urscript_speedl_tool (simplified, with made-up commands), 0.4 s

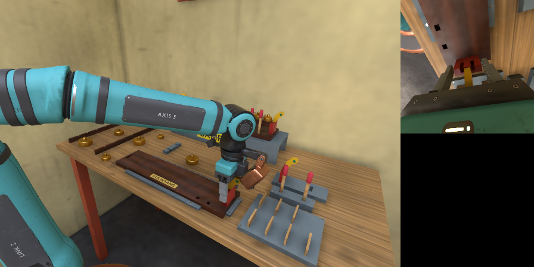R 95 422 516, 0 100 0, 56 0 83, 66. Base. Camera 479, 1 41 91, 100 -1 0

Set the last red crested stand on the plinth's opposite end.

speedl(in_tool([0.001, 0.005, -0.064, 0.00, 0.00, 0.00]), a=5)
rq_move(102)
set_base([0.000, 0.000, 0.000])
